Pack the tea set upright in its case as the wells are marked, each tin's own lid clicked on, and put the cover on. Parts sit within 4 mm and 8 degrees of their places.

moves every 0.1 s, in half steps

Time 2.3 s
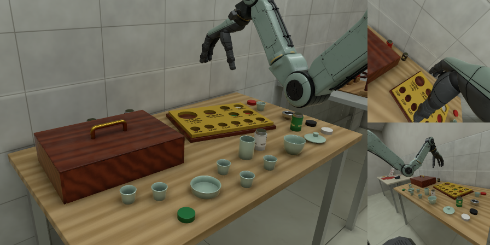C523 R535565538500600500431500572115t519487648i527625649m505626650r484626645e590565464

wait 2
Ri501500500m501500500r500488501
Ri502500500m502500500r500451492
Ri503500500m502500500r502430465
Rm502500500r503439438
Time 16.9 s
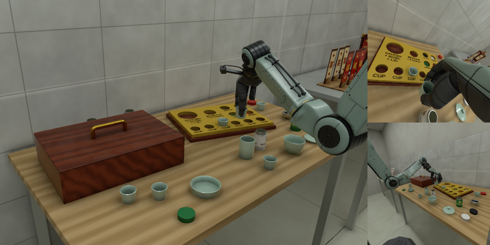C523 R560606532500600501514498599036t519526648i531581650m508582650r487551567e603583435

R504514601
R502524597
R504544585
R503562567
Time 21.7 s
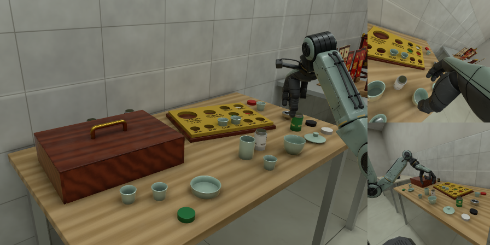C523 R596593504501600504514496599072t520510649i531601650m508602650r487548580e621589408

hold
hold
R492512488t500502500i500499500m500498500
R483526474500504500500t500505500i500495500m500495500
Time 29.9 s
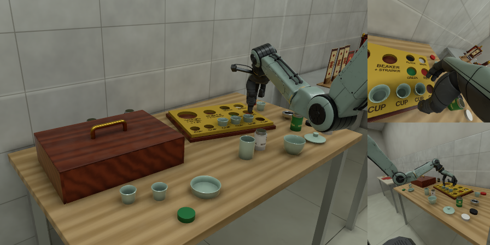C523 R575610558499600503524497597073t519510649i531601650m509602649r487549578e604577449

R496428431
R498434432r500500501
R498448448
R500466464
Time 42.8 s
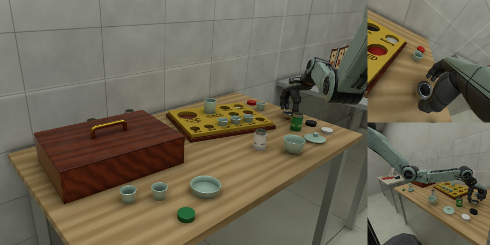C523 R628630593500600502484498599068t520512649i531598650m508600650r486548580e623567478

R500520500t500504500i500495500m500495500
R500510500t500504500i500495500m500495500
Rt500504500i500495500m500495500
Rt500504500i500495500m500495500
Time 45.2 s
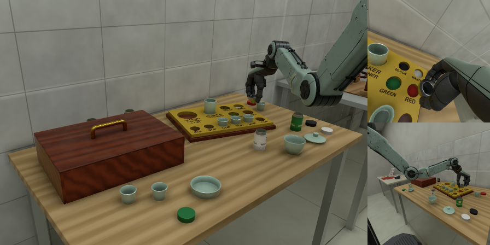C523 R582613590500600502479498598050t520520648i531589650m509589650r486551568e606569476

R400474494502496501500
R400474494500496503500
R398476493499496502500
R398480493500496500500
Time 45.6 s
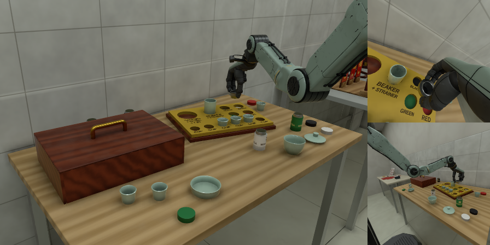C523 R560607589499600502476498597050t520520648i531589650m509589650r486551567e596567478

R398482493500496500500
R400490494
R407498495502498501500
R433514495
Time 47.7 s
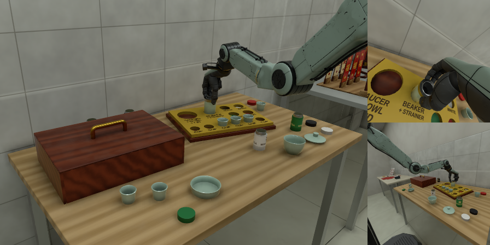C523 R536615587499600503474497597051t520520648i531589650m508589650r486551567e584562479

hold
Ri500501500m500501500
Rt500499500i500501500m500501500
Rt500497500i500503500m500503500
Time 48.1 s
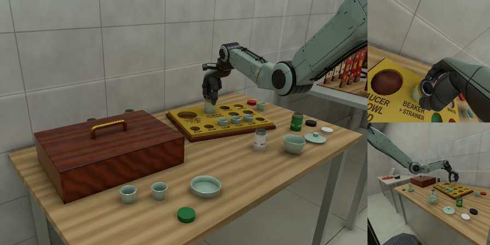C523 R536616587499600503474497597054t519518648i531591650m508591650r486551567e584562479

R498496499t500493500i500508500m500508500r500499503
R498476499t500491500i500510500m500511500r500498507
R499456492t500490500i500511500m500512500r500498509
R497448465t500490500i500511500m500512500r500498508
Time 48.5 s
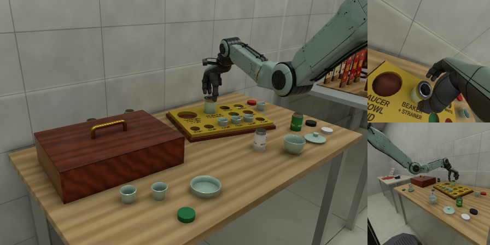C523 R536609586499600503474497597076t519508649i531603650m508603650r486549575e584562479

R494454437t500489500i500511500m500511500r500499505
R492468414t500491500i500509500m500509500r500500503
R490484400t500495500
R491500393
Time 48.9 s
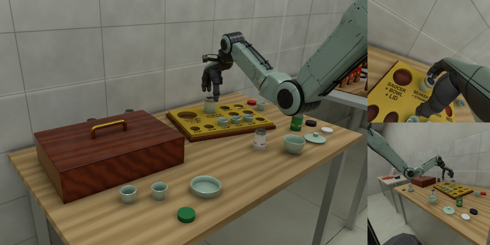C523 R534603566499600504475496597097t519498649i531613650m508614650r486549579e586572466

R489508392
R489512392
R491514393
R491516393
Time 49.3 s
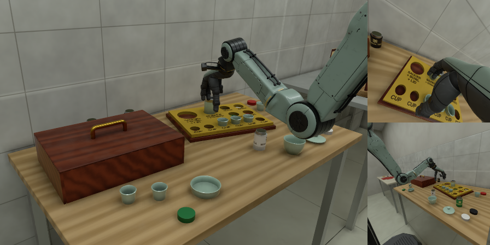C523 R532606543499600504475496597097t519498649i531614650m508614650r486549579e590581449

R491516393497500498500
R491516393
R491518393
R491518393497498500500
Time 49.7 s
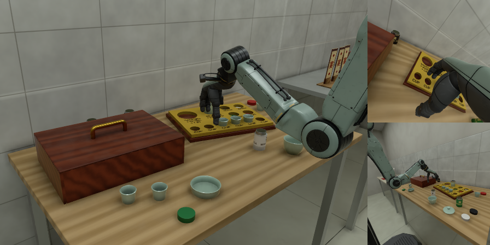C523 R530609519500600503475497597097t519498649i531614650m508614650r486549579e596586434

R489516392
R489516394
R489518394
R489518394
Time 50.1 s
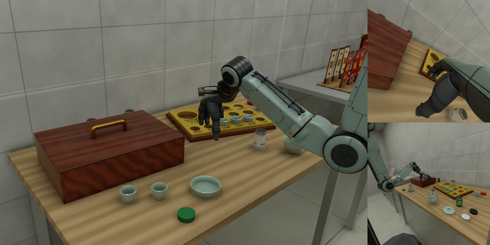C523 R528612496499600503474497597097t519498649i531614650m508614650r486549579e605589421

R489516392
R489516392
R491518393
R489522394496500499500
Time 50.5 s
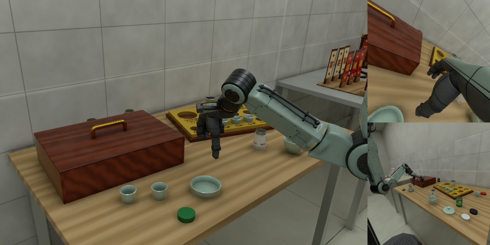C523 R526616472499600503474497597097t519498649i531614650m508614650r486549579e614589415

R489526394
R490530397
R492536401
R493540425
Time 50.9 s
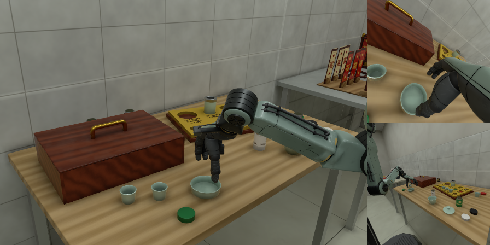C523 R524623451499600503474497597097t519498649i531614650m508614650r486549579e619589415

R495540458
R497528482
R498512493
hold
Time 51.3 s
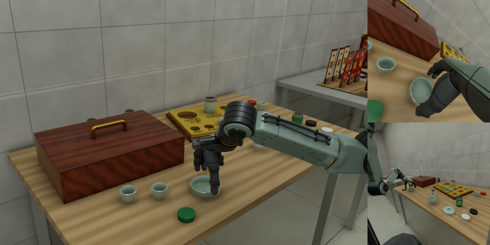C523 R523627447500600502474498597097t519498649i531614650m508614650r486549579e620589415

hold
hold
R498504499
R494510498
R494512498
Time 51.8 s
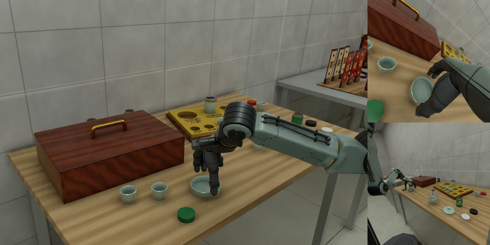C523 R523628446500600501474499597097t519498649i531614650m508614650r486549579e619589415

R498510499
R501512498
R500516500
R500514500
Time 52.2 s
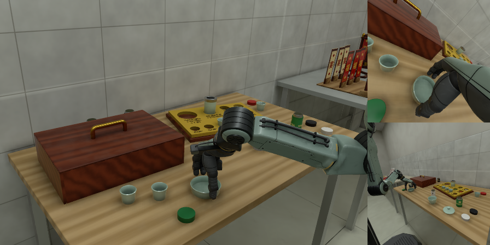C523 R523631446500600501474499597097t519498649i531614650m508614650r486549579e620589416

R500508500
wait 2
R500500500
hold
Rt500502500i500498500m500499500
Rt500506500i500495500m500495500
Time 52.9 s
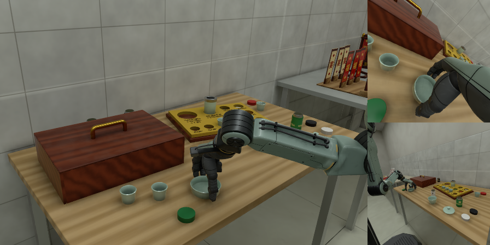C523 R523633446500600501474499597097t519498649i531613650m508614650r486549579e620589416

hold
Rt500505500i500495500m500495500
Rt500505500i500495500m500495500
Rt500505500i500495500m500495500
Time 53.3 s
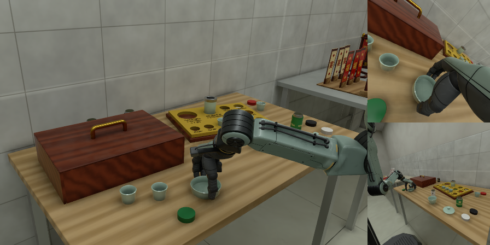C523 R523633446500600501474499597084t519504649i531607650m508608650r486549579e620589416

Rt500501500i500499500m499500500
Rt500506500i499498500m500498499r500500499
Rt500511500i499496500m500496499r500500496
Rt501514500i499494500m500494499
R502496501m500494500r500500496
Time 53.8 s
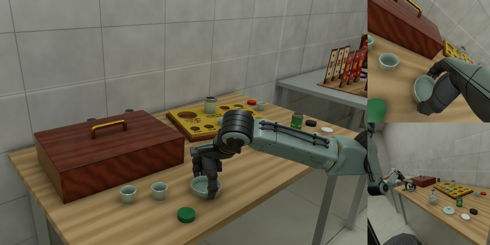C523 R523633446500600501474499597082t519506648i531606650m508607649r486549576e620589416

R502480507t501515500i500492500m500492500r500500497
R502464520r500500497
R507460552r500501497
R514464582r500501497
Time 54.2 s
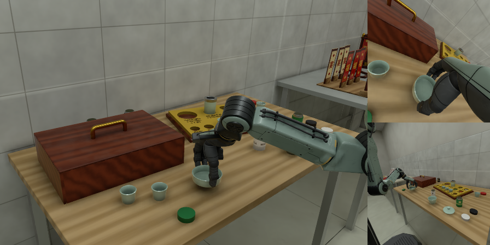C523 R524625454500600501474499597081t519506648i531606650m508607650r486549572e619589415

R517472601502498501500
R519480605t500515500r500501497
R518486606503498500500
R518490606501498498500
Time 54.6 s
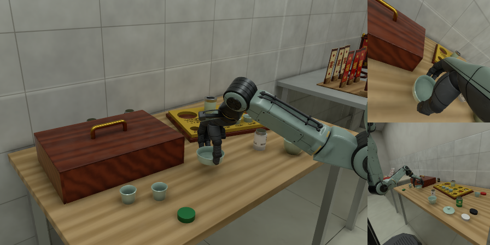C523 R528621477499600501472499596081t519506648i531606650m508607650r486551569e616589414

R515492606503498500500r500501498
R512494607503498500500
R508492609502498501500
R503492609502498501500
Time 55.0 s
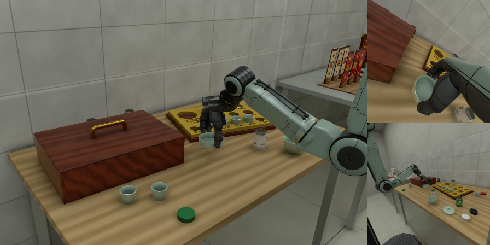C523 R530620501499600500470499596081t519506648i531606650m508607650r486551567e608589419

R495492609503498500500
R491492608503496500500
R485492608
R479492606503498500500
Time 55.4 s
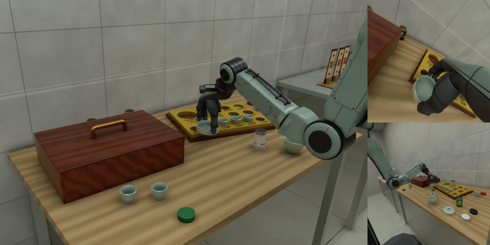C523 R528618525499600501468499595081t519506648i531606650m508607650r486551567e597587433

R473492604503498500500
R469492603502498501500
R465492602502498501500
R462492603503496500500
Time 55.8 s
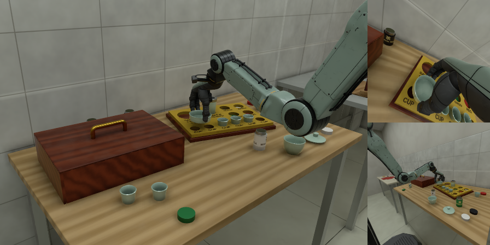C523 R521617548500600501466499594081t519506648i531606650m508607650r486551567e587580450

R462496600
R463498595502498501500
R467504584
R468508572
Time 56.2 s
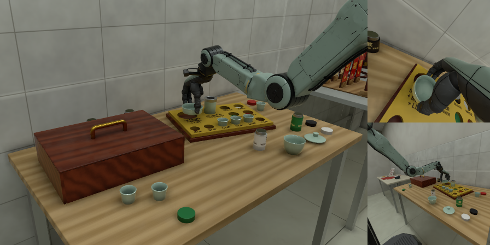C523 R514618568500600500465500594081t519506648i531606650m508607650r486551567e578568468

R473514563
R480522548
R486530527
R491520511
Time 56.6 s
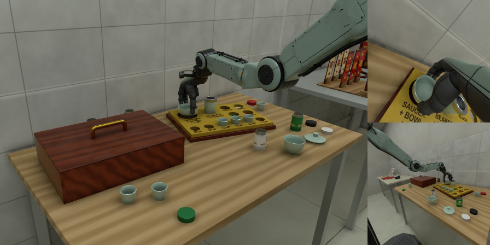C523 R511623577500600501465499594081t519506648i531606650m508607650r486551567e573558477

R496506502
hold
hold
hold
hold
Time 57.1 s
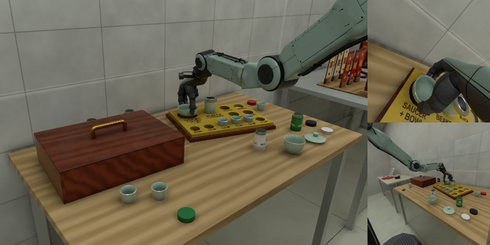C523 R510623577499600501465499594081t519506648i531606650m508607650r486551567e572558478

R497502498t502515500i499492500
R495504493501500498500
R497506495
R500506497501500498500
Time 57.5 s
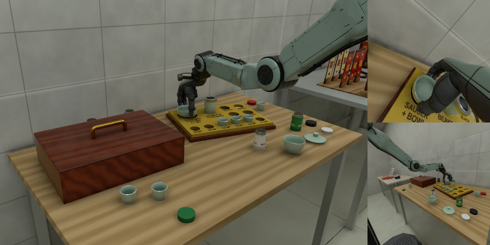C523 R510624576500600502465498594081t520506648i531606650m508606650r486551567e572558477

R501512498
R501520498
R500518500
R500512500
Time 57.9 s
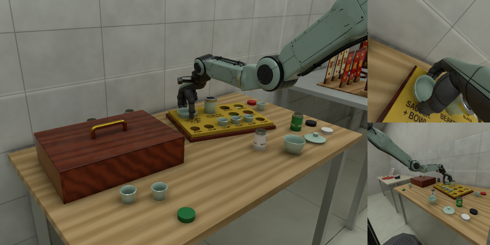C523 R510627576501600502465498594081t519506648i531605650m508606650r486551567e572557477

R498508499
hold
hold
R500502500t501511500i499495500m500495499
Rt500504500i500498500m500498500
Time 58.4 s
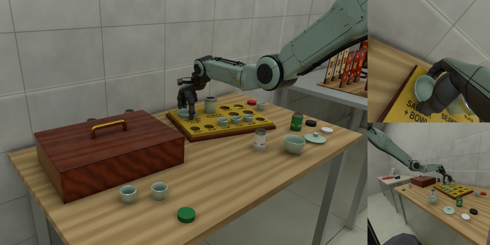C523 R510628576501600502465498594081t519506648i531605650m508606650r486551567e571557478

Rt500499500i500501500m500501500
hold
Rt500499500i500501500m500501500
Rt500499500i500501500m500501500
Rt500497500i500503500m500503500
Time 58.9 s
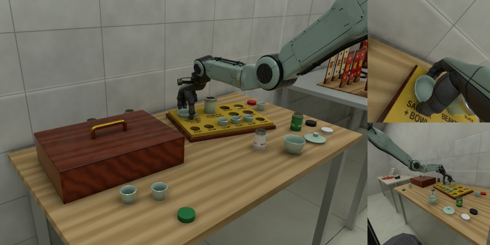C523 R510628576501600502465498594085t519504648i531607650m508608650r486551567e571557478

R500498500t500493500i500508500m500507500r500499504
R501478498t501492500i500506500m500506500r500499506
R502456497t500496500m500502500r500499507
R517442488t500501500i499500500r500499507
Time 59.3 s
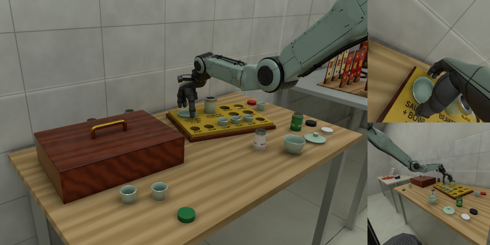C523 R510623576500600502465498594099t520497648i531614650m508615650r486550573e572559476

R532438479r500499506
R545446472r500498505
R556458465i500499500
R565472457
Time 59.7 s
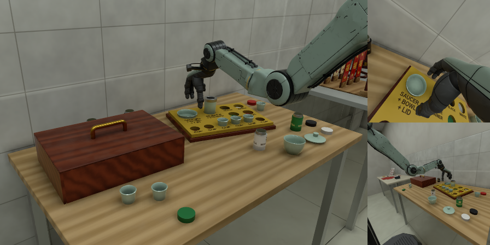C523 R519612570500600503465497594096t519499648i530614650m508613650r486548579e579567469

R575482450
R585492445
R587500442
R589504443
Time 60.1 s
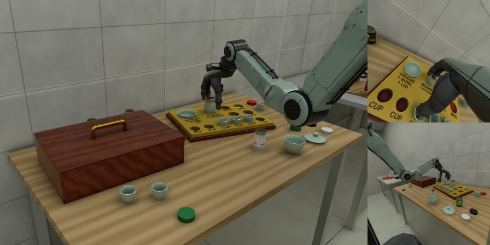C523 R537609558500600503465497594095t519499648i531613650m508613650r486548580e591578457

R589506443
R587506442
R586506443
R589506443497500500500
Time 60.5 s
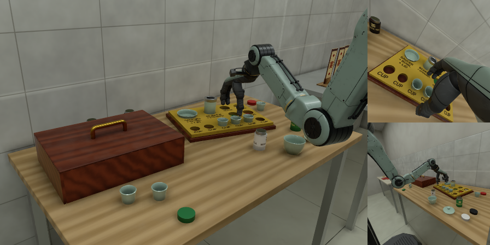C523 R556610545500600503465497594095t519499648i531613650m508613650r486548580e601585443

R589506443
R589506443
R586506443
R586506443
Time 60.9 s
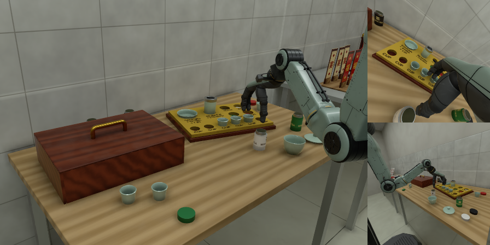C523 R575611533499600503465497593095t519499648i531613650m508613650r486548580e609588428

R589508443
R589510443
R586514443
R585520445
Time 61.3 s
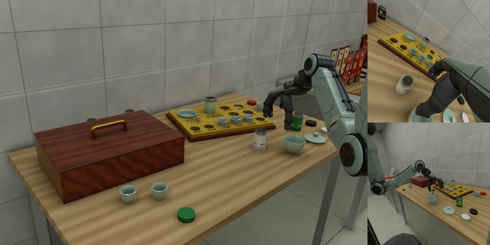C523 R594613520499600502465497593095t519499648i531613650m508613650r486548580e612589413

R574530452498500499500
R558536462
R535532479
R513522493
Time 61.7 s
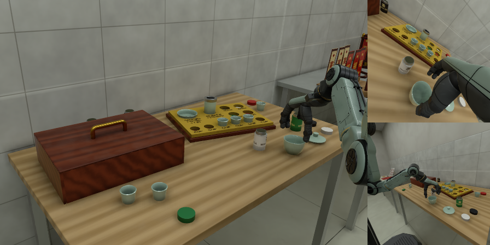C523 R607619512499600502464497593095t519499648i531613650m508613650r486548580e610588403

R504512498
hold
R500500500
hold
R500502500t500503500i500497500m500498500
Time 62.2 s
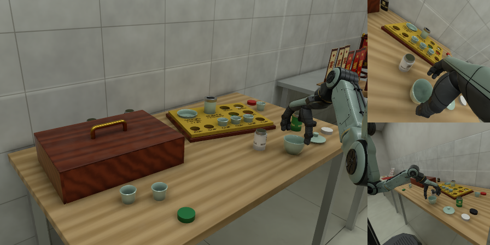C523 R608621511499600502465498593095t519499648i531613650m508613650r486548580e610588402

R499518502t500506500i500493500m500495500
R497534500t500506500
R498534499t500506500i500493500m500495500
R500522500t500506500i500493500m500495500
